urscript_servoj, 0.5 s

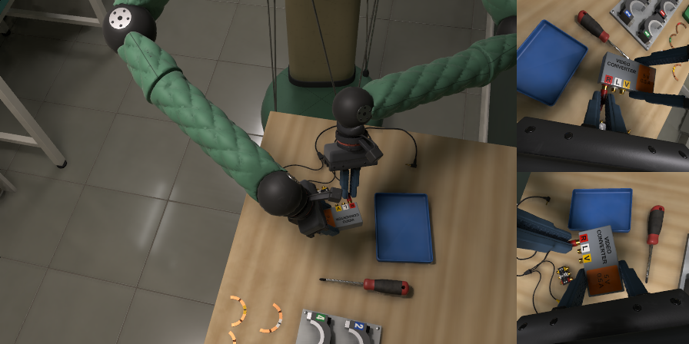R joints 73 24 -87 71 -76 66 -66, 903 5 125, -13 48 -87, 96 26 0, 52. L joints 48 28 -61 103 -153 85 77, 835 51 130, 53 -2 -85, 26 -95 18, 10. Torso joints 846. Camera 1416 -23 1264, -49 -11 -87, -5 99 -9
servoj([1.2768, 0.4265, -1.5184, 1.2421, -1.3331, 1.1569, -1.1509]) # right
rq_move(135) # right
servoj([0.8327, 0.4914, -1.0574, 1.7940, -2.6663, 1.4823, 1.3425]) # left
rq_move(233) # left
set_torso([0.846])

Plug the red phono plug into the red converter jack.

servoj([1.2745, 0.4293, -1.5181, 1.2487, -1.3271, 1.1648, -1.1546]) # right
rq_move(159) # right
servoj([0.8279, 0.4931, -1.0587, 1.8011, -2.6804, 1.4827, 1.3526]) # left
rq_move(255) # left
